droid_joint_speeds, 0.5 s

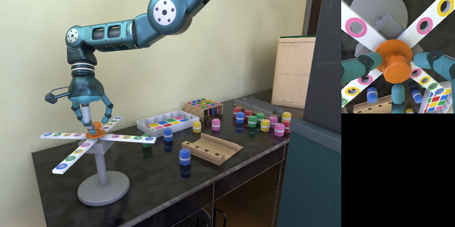R joints -56 42 45 22 -97 66, 361 427 240, 26 -4 -96, 95 -16 27, 46, tips 0 -32 153, 27 16 153, -27 16 152. Torso joints 827. Base. Camera -312 374 475, 91 -26 -32, -29 -96 -4

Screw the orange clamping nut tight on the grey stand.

[-0.02, 0.05, -0.09, -0.74, -0.40, -2.12, 0.69, 0.000, 0.000, 0.000, 0.000, 0.000, 0.000, 0.000, 0.000, 0.000, 0.000, 0.000, 0.000, 0.000]
